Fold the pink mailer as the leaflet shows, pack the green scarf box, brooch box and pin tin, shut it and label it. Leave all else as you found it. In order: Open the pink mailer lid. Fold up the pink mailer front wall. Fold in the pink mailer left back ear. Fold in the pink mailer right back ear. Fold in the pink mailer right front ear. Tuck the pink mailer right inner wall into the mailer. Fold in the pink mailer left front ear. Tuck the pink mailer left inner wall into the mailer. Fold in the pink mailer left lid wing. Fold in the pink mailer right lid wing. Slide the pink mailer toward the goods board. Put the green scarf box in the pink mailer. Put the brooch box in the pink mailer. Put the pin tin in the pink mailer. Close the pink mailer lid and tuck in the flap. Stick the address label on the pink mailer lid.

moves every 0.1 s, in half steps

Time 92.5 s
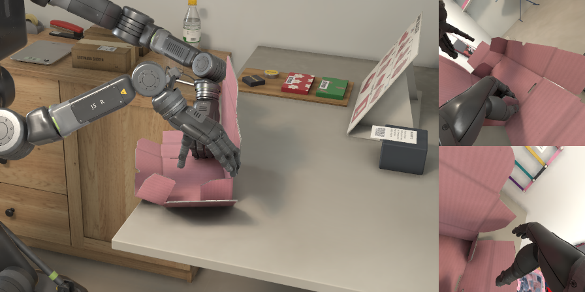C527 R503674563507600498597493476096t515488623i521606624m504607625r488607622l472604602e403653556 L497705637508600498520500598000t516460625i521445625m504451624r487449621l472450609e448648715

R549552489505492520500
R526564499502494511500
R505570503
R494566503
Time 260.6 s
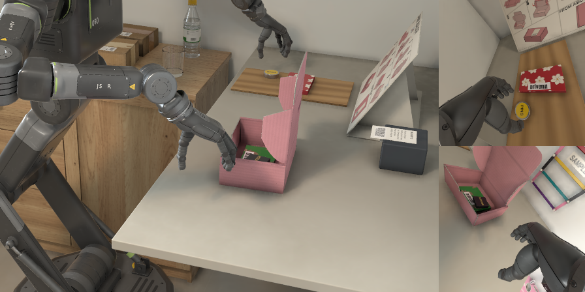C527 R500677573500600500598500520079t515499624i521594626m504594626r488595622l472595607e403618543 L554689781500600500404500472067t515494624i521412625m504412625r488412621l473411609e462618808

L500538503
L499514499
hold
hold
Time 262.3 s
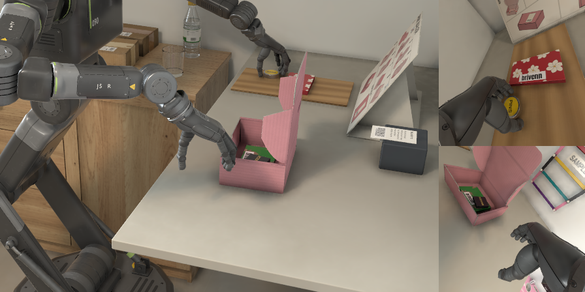C527 R500677573500600500598500521079t515499624i521594626m504594626r488595622l472595607e403618543 L554704781500600500404500472063t515492624i521414625m504414625r488413621l473414610e461633805

Ll499498499
L501498499e492524494
Le482546489
Le477562483
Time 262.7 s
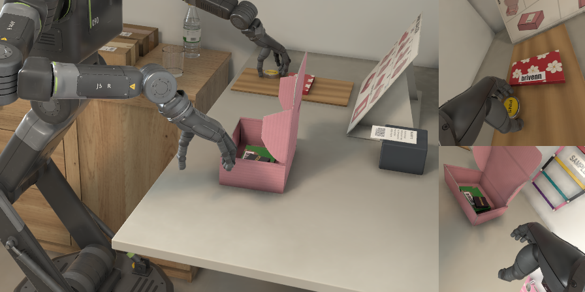C527 R500677573500600500598500520079t515499624i521594626m504594626r488595622l472595607e403618543 L554704781500600500404500472063t515492624i521414625m504414625r488413621l473415610e459637804

Le479564479
Le479568473
Le480568469
hold
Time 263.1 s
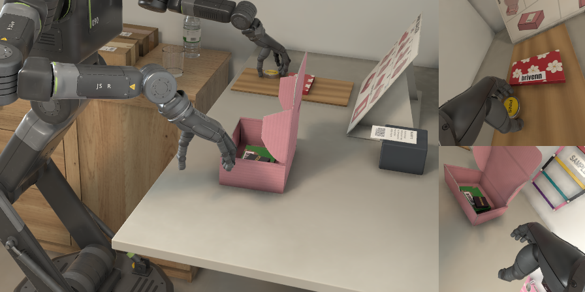C527 R499677573500600500598500521079t515499624i521594626m504594626r488595622l472595607e403618543 L554704781500600500404500472063t515492624i521414625m504414625r488413621l473415610e455650800

L500498500e495522488
hold
hold
Lt500497500i500503500m500502500r500502500
Lt500494500i500505500m500505500r500505500l499500499
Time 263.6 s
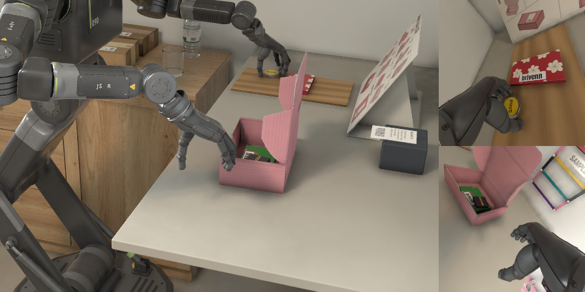C527 R499677573500600500598500521079t515499624i521594626m504594626r488595622l472595607e403618543 L554704781500600500404500472062t515492624i521415625m504414625r488414621l473415610e455653798

Li500505500r500505500l499500499
Lt500495500i500505500m500505500r500505500l499499499
Lt500496500i500505500m500505500r500505500l499497498
Lt500496500i500505500m500505500r500505500l499496498
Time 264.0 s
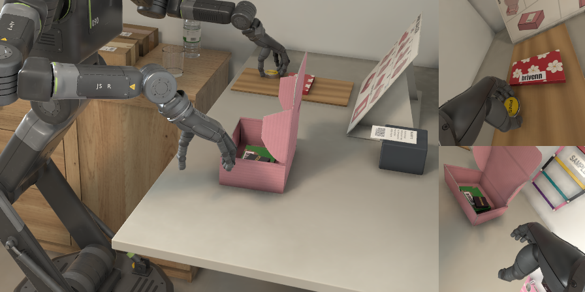C527 R499677573500600500598500521079t515499624i521594626m504594626r488595622l472595607e403618543 L554704781500600500404500472050t515485624i521421625m504420625r488420621l473418611e455653798

Lt500496500i500505500m500505500r500505500l499492498
Lt500501500i500505500m501500500r500505500
Li500505500m500499500r500505500
Lt500499500i501500500m500501500r500505500
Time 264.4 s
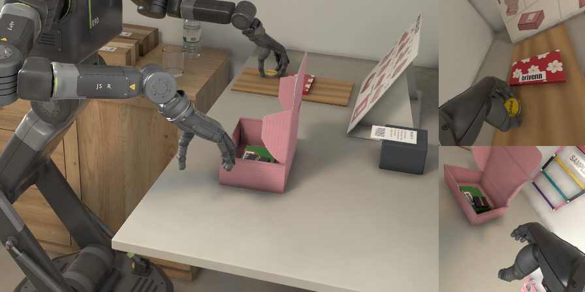C527 R499677573500600500598500520079t515499624i521594626m504594626r488595622l472595607e403618543 L554704781500600500404500472047t515486624i521426625m504422625r488426621l472410609e455652798

Lt501492500i500501500m500502500
Lt501487499i500502500m500504500
Li500505499m500504499
Lt500490498r500502500
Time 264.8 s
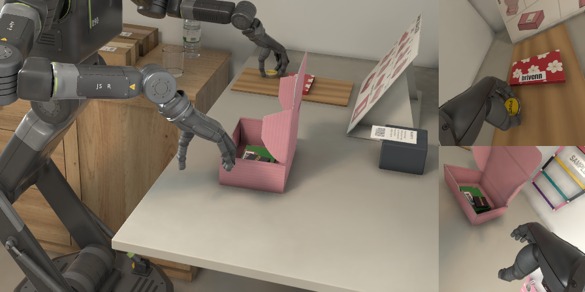C527 R499677573500600500598500520079t515499624i521594626m504594626r488595622l472595607e403618543 L554704781500600500404500472043t516483625i521426626m504422626r488428622l472410609e455652798

Lt499489498i500507499m500506499
hold
L499496499r500503499
L497476500
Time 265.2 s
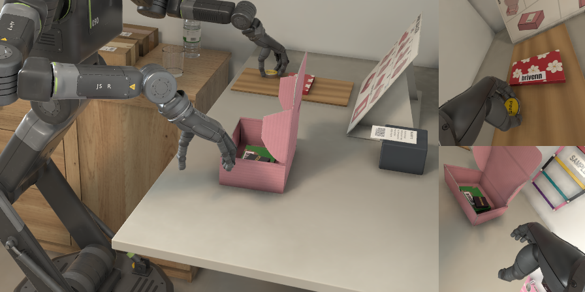C527 R499677573500600500598500521079t515499624i521594626m504594626r488595622l472595607e403618543 L554703781500600500404500472042t516483624i521428625m504423626r487429622l472410609e455652798

L496450501
L496424501
L492416500
L493418501
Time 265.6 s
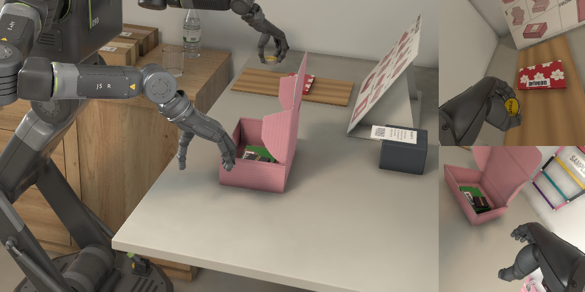C527 R499677573500600500598500521079t515499624i521594626m504594626r488595622l472595607e403618543 L553690781501600500404501472042t516483624i521428625m503423626r487429621l472410609e455647802

L493426501
L496452501
hold
hold
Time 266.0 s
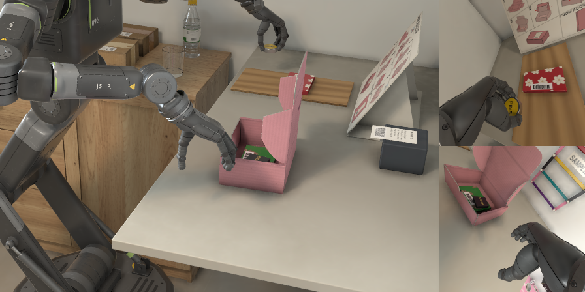C527 R499677573500600500598500521079t515499624i521594626m504594626r488595622l472595607e403618543 L552682782500600500404500472042t516483624i521428625m503423626r487429621l472410609e455643804

hold
L493498471500506500500
L485496441500512500500
L478496412500518500500
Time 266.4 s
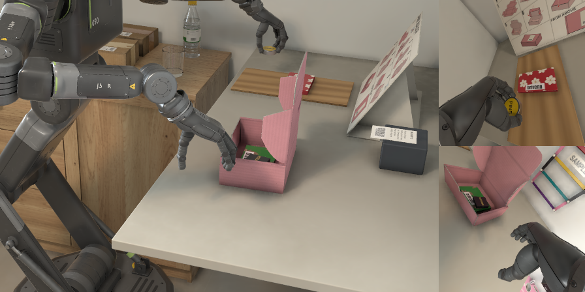C527 R499677573500600500598500521079t515499624i521594626m504594626r488595622l472595607e403618543 L550681775500600500403500477042t516483624i521428625m503423626r487429621l472410609e455643803

L476496401500522500500t498488498i499505499m501505499r501502500
L473496395500524500500
L473496395500522500500
L473496395499522501500
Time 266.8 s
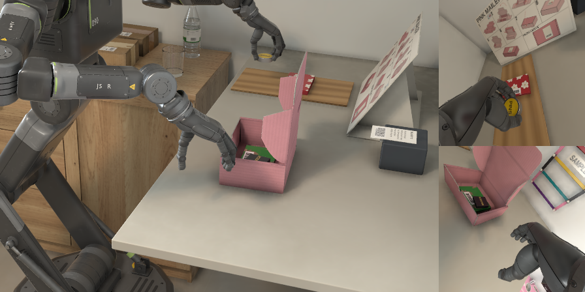C527 R499677573500600500598500520079t515499624i521594626m504594626r488595622l472595607e403618543 L546681757501600501400501490042t514483624i521428625m504423626r488429622l472410609e458645801

L473496395499524501500
L475496397499524501500
L475496397500524500500
L473496395500522500500
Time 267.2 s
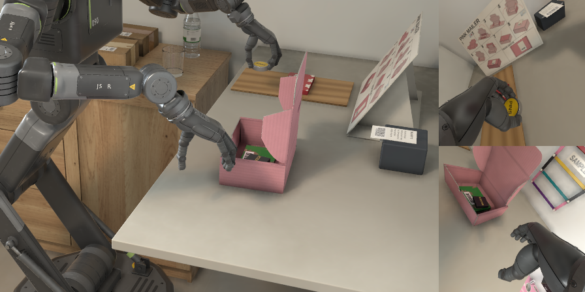C527 R499677573500600500598500521079t515499624i521594626m504594626r488595622l472595607e403618543 L540681734500600501400500508042t514483624i521428625m504423626r488429622l472410609e465651795

L472496396500522500500
L473496398499522501500
L473496398497524500500
L475496397497524500500
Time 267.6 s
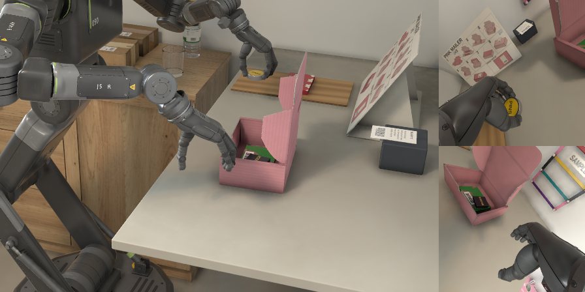C527 R500677573500600500598500521079t515499624i521594626m504594626r488595622l472595607e403618543 L535680714500600500403500523042t514483624i521428625m504423626r488429622l472410609e472659785

L473496395500524500500
L475496397500522500500
L475496397500522500500t500488498i500504499
L476498398500518500500
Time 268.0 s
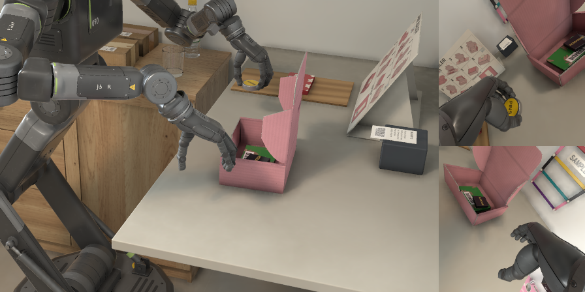C527 R500677573500600500598500521079t515499624i521594626m504594626r488595622l472595607e403618543 L530680693500600501407500538042t514483624i521428625m504423626r488429622l472410609e480665771

L479498398499514501500
L483500397499508501500
L487500396499506499500
L490502396
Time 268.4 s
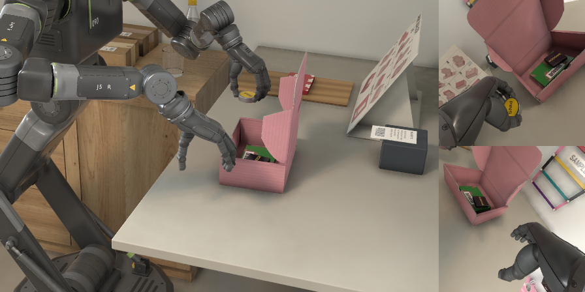C527 R500677573500600500598500520079t515499624i521594626m504594626r488595622l472595607e403618543 L527680673500600500410500543042t515483624i521428625m504423626r488429622l472410609e486669753

L490502396
L493504396e519498405
L499506397
L518512403e526478421
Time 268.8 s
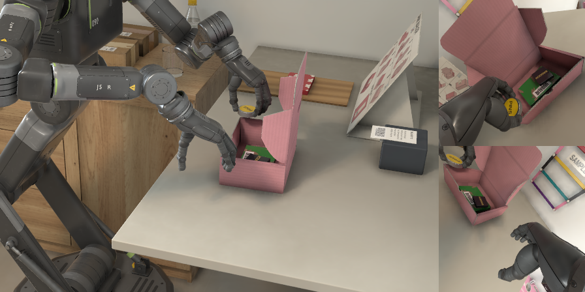C527 R500678572500600500598500520079t515499624i521594626m504594626r488595622l472595607e403618543 L527681652500600501410500543042t515483624i521428625m504423626r488429622l472410609e490669734

L535522413t501488498e529470436
L548542433e520476453
L547560453
L531572478
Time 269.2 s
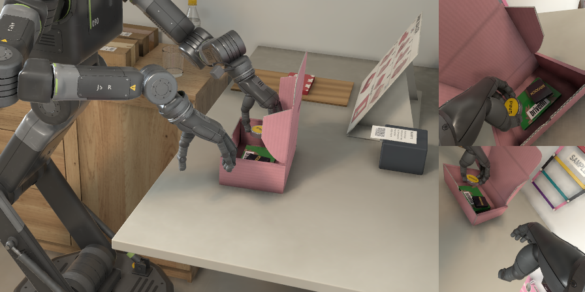C527 R500677572500600500598500520079t515499624i521594626m504594626r488595622l472595607e403618543 L534689639500600501410500543042t516483624i521428625m504423626r488429622l472410609e494665723

L512574495
L500558503
L498538504
L498518504
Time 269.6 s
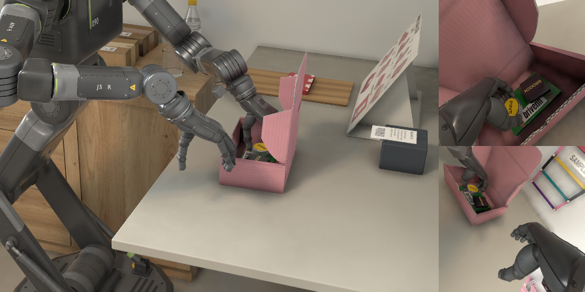C527 R500677573500600500598500521079t515499624i521594626m504594626r488595622l472595607e403618543 L536701638500600500410500543042t516483624i521428625m504423626r488429622l472410609e491668724

hold
L498502504
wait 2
Lt500494500i500502500m500503500r500502500
Lt500500501i500500501m500501500r500501500
Lt500501500i500499500m500499500r500499500l500499500
Lt500501500i500498500m500498500r500498500l500498499
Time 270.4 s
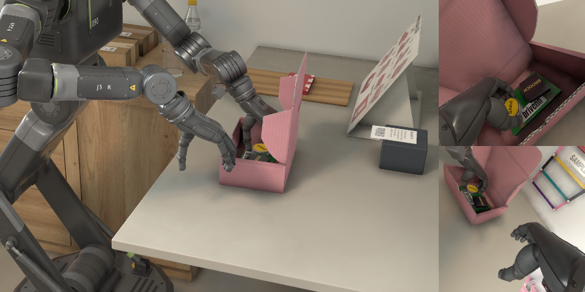C527 R500678573500600500598500521079t515499624i521594626m504594626r488595622l472595607e403618543 L536701638501600500410501543045t516485625i522427626m504423626r488429622l472410609e490669724

Lt500502499i500497499m500497499r500497500l500497499
Lt500502500i500497500m500497500r500497500l500496499
Lt499509500i500489500m500491500r500487500l500492497
Lt499510500m500491500
